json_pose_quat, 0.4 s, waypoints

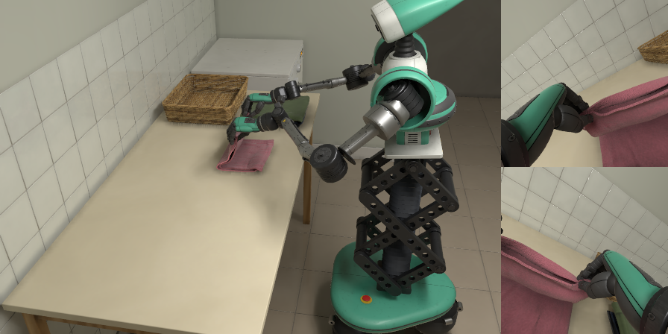R 625 -134 130, 50 14 -86, 87 -7 49, 0, tips 13 41 124, 22 53 126, 2 52 127, -13 47 121, -28 49 109. L 627 62 132, 50 -11 -86, -86 -8 -50, 1, tips 18 -37 125, 22 -54 127, 2 -52 126, -13 -47 122, -28 -49 109. Base. Camera 146 1727 1046, 21 -83 -52, -97 -22 -4
{"right": {"position": [0.625, -0.134, 0.130], "rotation": [0.126, 0.692, 0.670, 0.236], "gripper": 0.000, "thumb": [0.013, 0.041, 0.124], "index": [0.022, 0.053, 0.126], "middle": [0.002, 0.052, 0.127], "ring": [-0.013, 0.047, 0.121], "little": [-0.028, 0.049, 0.109]}, "left": {"position": [0.627, 0.062, 0.132], "rotation": [0.140, -0.699, 0.663, -0.229], "gripper": 0.001, "thumb": [0.018, -0.037, 0.125], "index": [0.022, -0.054, 0.127], "middle": [0.002, -0.052, 0.126], "ring": [-0.013, -0.047, 0.122], "little": [-0.028, -0.049, 0.109]}, "base": [0.000, 0.000, 0.000]}

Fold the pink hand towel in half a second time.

{"right": {"position": [0.616, -0.133, 0.123], "rotation": [0.136, 0.690, 0.666, 0.248], "thumb": [0.021, 0.081, 0.100], "index": [0.018, 0.026, 0.112], "middle": [0.005, 0.037, 0.119], "ring": [-0.013, 0.048, 0.121]}, "left": {"position": [0.617, 0.062, 0.125], "rotation": [0.152, -0.698, 0.657, -0.240], "gripper": 0.000, "thumb": [0.021, -0.080, 0.100], "index": [0.019, -0.027, 0.114], "middle": [0.005, -0.039, 0.119]}}
